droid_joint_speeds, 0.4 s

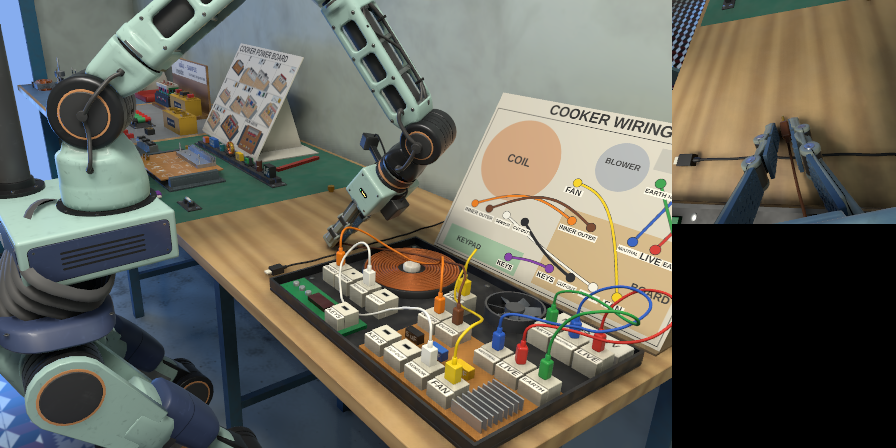R joints 29 45 -12 102 35 72 17, 389 -125 829, -12 65 -75, 98 18 0, 17. Torso joints 304. Base. Camera -195 -942 1257, 53 76 -38, 82 -58 0

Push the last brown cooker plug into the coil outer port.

[0.00, 0.00, 0.00, 0.00, 0.00, 0.00, 0.00, 1.00, 0.000, 0.000, 0.000, 0.000]
